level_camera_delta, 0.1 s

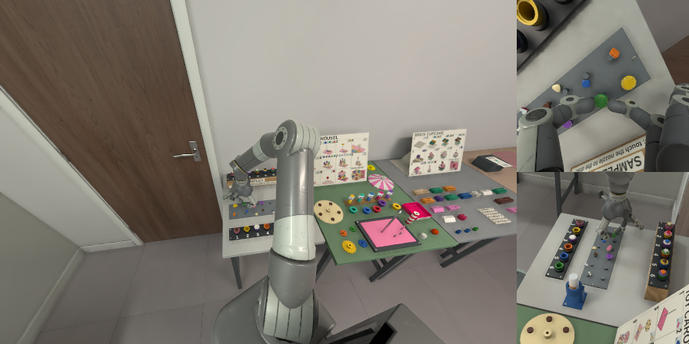R -83 784 629, 0 100 1, -85 0 52, 18, tips 0 -24 158, 30 118 162, 0 17 160, -30 119 162. Camera 825, 0 66 75, 100 0 0

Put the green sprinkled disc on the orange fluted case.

R530486467499499501496t500502499i500502499m500499499r500501499
